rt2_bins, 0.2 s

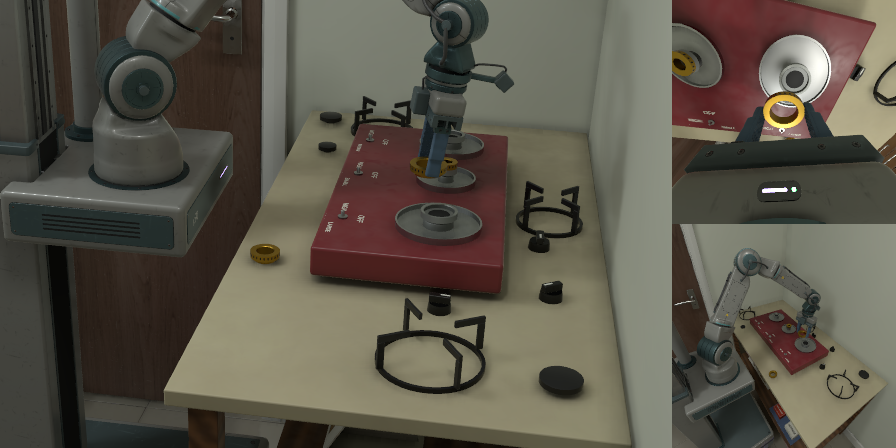R 539 -33 984, -13 -4 -99, 24 -97 0, 56. Base. Camera 597 -1652 1627, -11 90 -42, 99 14 3

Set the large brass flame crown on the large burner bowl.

0 143 119 123 128 128 128 148 128 128 128
